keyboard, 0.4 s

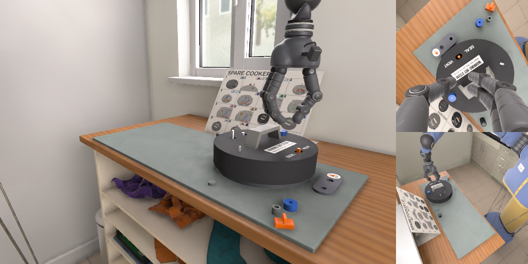R 220 125 586, -3 100 0, -100 -3 -6, 24, tips 0 -24 176, 15 22 178, -15 23 178. Base. Camera 278, 0 27 96, 100 1 0

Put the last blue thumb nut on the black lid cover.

> a15 f18 s59 q42
